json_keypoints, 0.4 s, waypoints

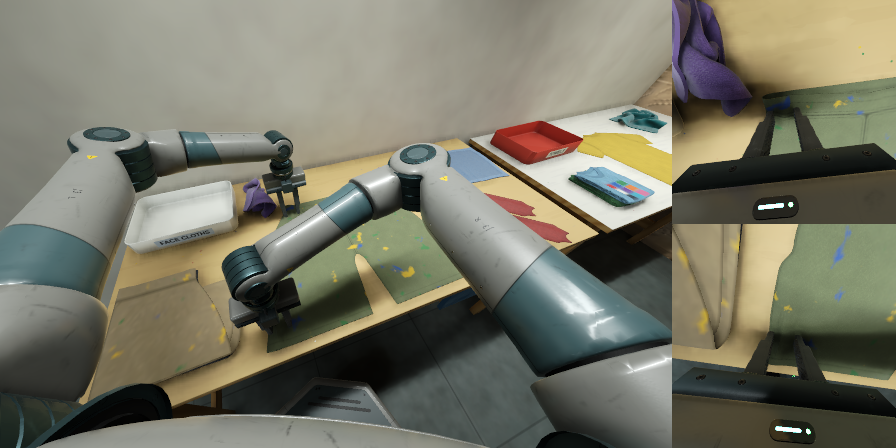R 305 166 814, 1 0 -100, 45 -89 0, 38. L 701 224 815, 0 -1 -100, 45 -89 1, 36. Base. Head 5 48. Camera 133 9 1399, 66 6 -75, 9 -100 0
{"right": {"points": [304.7, 166.0, 934.4, 292.4, 192.2, 814.4, 318.3, 140.7, 814.4]}, "left": {"points": [700.4, 224.8, 935.3, 713.2, 198.8, 815.5, 688.0, 249.0, 815.1]}, "base": [0.0, 0.0, 0.000], "head": [0.089, 0.838]}

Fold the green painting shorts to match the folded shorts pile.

{"right": {"points": [309.4, 160.2, 931.7, 299.1, 179.9, 811.7, 318.8, 140.6, 811.6]}, "left": {"points": [703.9, 219.0, 932.0, 713.8, 198.5, 812.2, 694.3, 237.3, 811.8]}, "base": [-0.1, -0.2, 0.000]}
